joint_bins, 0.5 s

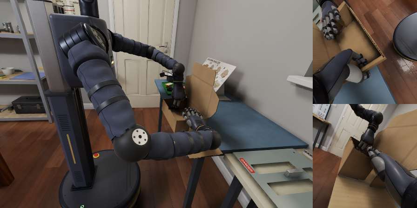R joints 32 44 -48 75 133 -62 -91, 492 -153 752, -3 61 -80, 17 79 59, 28, tips 49 106 74, 27 143 97, 4 154 102, -18 145 97, -40 122 86. L joints 75 29 -94 95 82 -66 -21, 476 69 780, -3 36 -93, -6 93 37, 13, tips 15 -35 125, 24 -62 124, 6 -63 123, -10 -43 52, -22 -41 52. Torso joints 633. Base. Camera 209 -732 1182, 17 88 -44, 98 -16 6

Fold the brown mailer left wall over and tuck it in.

128 128 128 127 128 128 128 75 128 128 128 128 128 128 128 128 128 128 128 128 128 128 128 124 127 127 125 125 131 126 31 128 128 128 128 129 128 128 127 128 128 128 128 128 128 128 128 128 128 128
